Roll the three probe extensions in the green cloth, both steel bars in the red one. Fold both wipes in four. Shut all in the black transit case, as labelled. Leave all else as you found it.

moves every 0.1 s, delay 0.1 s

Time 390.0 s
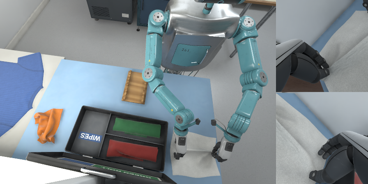C562 R554699269499600497494497400044t515517625i521576626m504576626e520657359 L601695264500600497519503598000t516457623i521445625m504447623e650647347

R503505497500502500500
R503506497500502500500t500499500
R503507497500502500500
R501505498
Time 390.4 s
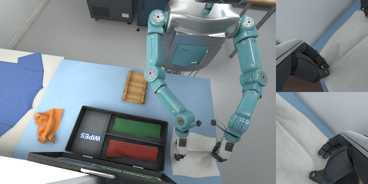C562 R555701268499600497491497400045t515517625i521576626m504577626e524657359 L601695264500600497519503598000t516457623i521445625m504447623e649647347

R500503499
R500502500
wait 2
Rt501502500i500499500m500499500
hold
Rt501503500i500498500m500497500
Rt501506499i500495499m500497499
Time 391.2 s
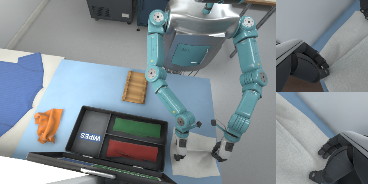C562 R555702268499600497491497400044t515517625i521576626m504576626e524657359 L601695264500600497519503598000t516457623i521445625m504447623e649647348

Rt501512498i500491498m500496498
Rt501518496i500488497m500494498
Rt501512498i500493499
Rt499495501i500504501m500502501
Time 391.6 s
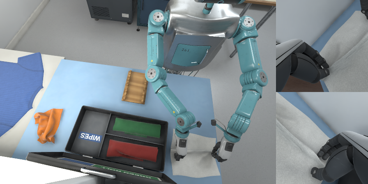C562 R555702268499600498491497400021t516532622i521565623m504570624e524657359 L601695264500600497519503598000t516457623i521445625m504447623e649647347

Rt499491503i500505502m500500502
hold
Rt500500501m500499500
Rt501507499i500495499m500498499
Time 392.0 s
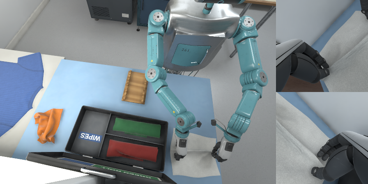C562 R555702268499600497491497400028t515526624i521569625m504570626e524657359 L601695264500600497519503598000t516457623i521445625m504447623e649647347

Rt501508498i500494499m500498499
Rt500498500i500499500m500498500
Rt499496501i500501501
Rt499499500i500501500m500501500
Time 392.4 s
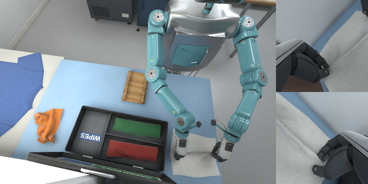C562 R555702268499600497491497400023t515529624i521566625m504568625e524657359 L601695264500600497519503598000t516457623i521445625m504447623e649647347

Rt500507499i500495499m500499500
Rt501513497i499491498m500496499
Rt501514496i499491498m500495499
Rt501512497i500493498m500495499
Rt501509497i500494498m500495499
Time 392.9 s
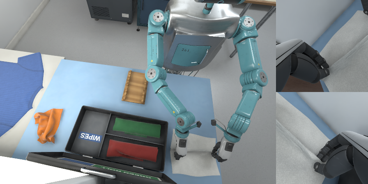C562 R555702268499600497491497400003t516542621i520557623m504564624e524657359 L601695264500600497519503598000t516457623i521445625m504447623e649647347

Rt501506498
Rm500497499
Rm500498500
Rt500504499i500495499m500499500
Rt500503499i500496499
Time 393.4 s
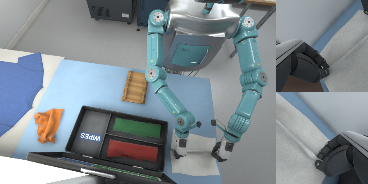C562 R555702268499600497491497400001t516542622i521557624m504559624e524657359 L601695264500600497519503598000t516457623i521445625m504447623e649647347

Rt500501500
Rt500500501i500498500m500501501
Rt499498501i500499500m500502501
Rt499497501
Rt499497501i500500501
Rt500497501i500501501
Rt500497501i500502501m500501501
hold
Rt500498501
Rt500498501
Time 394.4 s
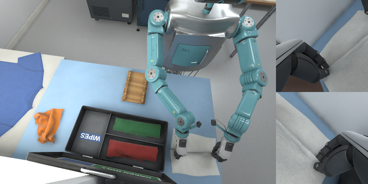C562 R555702268499600497491497400008t515537624i521558625m504562625e524657359 L601695264500600497519503598000t516457623i521445625m504447623e649647347

Rt500499500m500499500
Rt500506498i500496498m500497499
Rt501513496i500492497m500495498
Rt502516494i499489496m500494498
hold
Rt501513495
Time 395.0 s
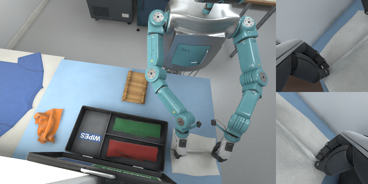C562 R555702268499600497491497400000t516543622i521556624m504556623e524657359 L601695264500600497519503598000t516457623i521445625m504447623e649647347

hold
Ri500490496m500498499
hold
Rt502513494
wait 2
R500498500
R500496500
R500492500
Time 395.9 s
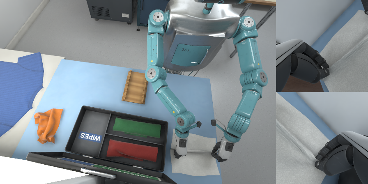C562 R555702268499600497491497400000t516543622i521556624m504556623e524657359 L601695264500600497519503598000t516457623i521445625m504447623e649647347

R499489501
R499487501
R500487501
R500490501
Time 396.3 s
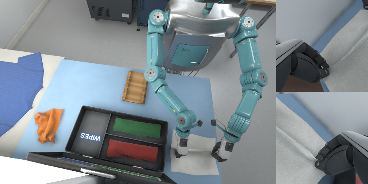C562 R555697268499600497491497400000t516543622i521556624m504556623e523655358 L601695264500600497519503598000t516457623i521445625m504447623e649647347

R500493501
R500494501 L500498500
R500494501 L500495501499500501500
R500491503499500500500e492499500 L501491502e509495500
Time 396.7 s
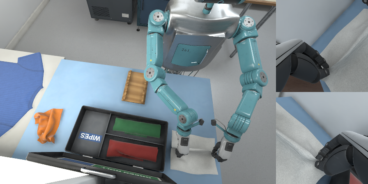C562 R555694269499600497491497400000t516543622i521556624m504556623e522655358 L601694264500600497520503598000t516457623i521445625m504447623e650647348

R500488504498500500500 L501489504498500500500
R501486505498500500500 L500486505498500500500
R501485506498500500500 L501484505498500500500
R501484508497500500500 L501483506498500501500
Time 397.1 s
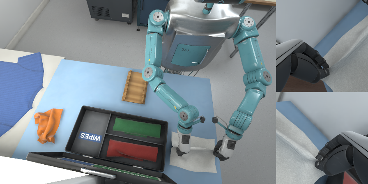C562 R555689270499600495491494401000t516543622i521556624m504556623e518655358 L601689265499600494519506598000t516457623i521445625m504447623e655645347

R501484509497500500500 L501484508498500501500
R501485510498500500500 L501485509498500500500
R502486511498500500500 L502486510498500500500
R501487512498500500500 L502487512498500501500
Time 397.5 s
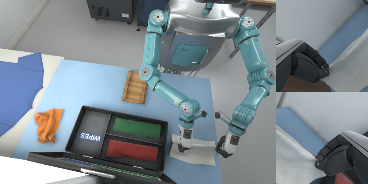C562 R556682274499600490491490401000t516543622i521556624m504556623e515656359 L602682269498600491519509598000t516457623i521445625m504447623e660644348

R502488513498500500500 L502488513498500501500
R502489514498500501500 L502489513498500500500
R502489514498500501500 L501489513498500500500
R502490513498500500500 L501490512498500500500
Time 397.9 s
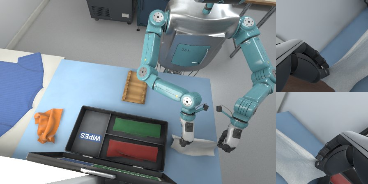C562 R556677280498599487491487401000t516543622i521556624m504556623e512658360 L603677274497599488519513597000t516457623i521445625m504447623e666644349

R501491511 L502491511498500500500
R501494508499500500500 L502493508
R501496506 L501495506499500501500
hold
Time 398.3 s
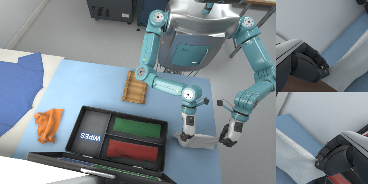C562 R557673284499599484491484402000t516543622i521556624m504556623e510659361 L603673278497599485519515597000t516457623i521445625m504447623e669644350

R500499501 L500500501
hold
hold
hold
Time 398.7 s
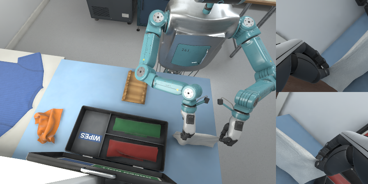C562 R557673284498599485491485402000t516543622i521556624m504556623e510659361 L603673279496599484519516597000t516457623i521445625m504447623e669644351

hold
hold
hold
hold
